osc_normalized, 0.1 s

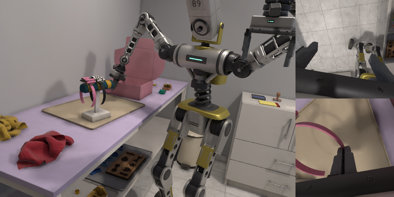R 156 -575 88, 28 -17 -95, -96 0 -28, 3. L 392 396 442, 0 0 -100, 0 -100 0, 110. Base. Camera 1151 605 498, -72 -63 -29, -67 74 9

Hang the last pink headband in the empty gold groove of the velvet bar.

[0.063, 0.065, 0.054, -0.094, -0.122, 0.108, 1.00, 0.000, 0.000, 0.000, 0.000, 0.000, 0.000, -1.00, 0.000, 0.000, 0.000]
